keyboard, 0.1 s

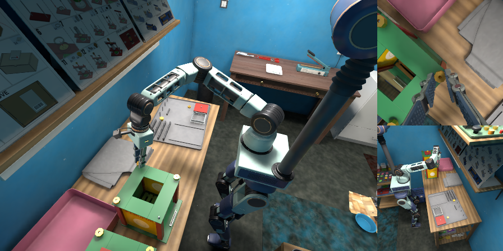R -161 680 491, -10 99 -10, -63 2 78, 22. Base. Camera 928, 5 68 73, 100 -7 0

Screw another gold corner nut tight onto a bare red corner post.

> f3 x13
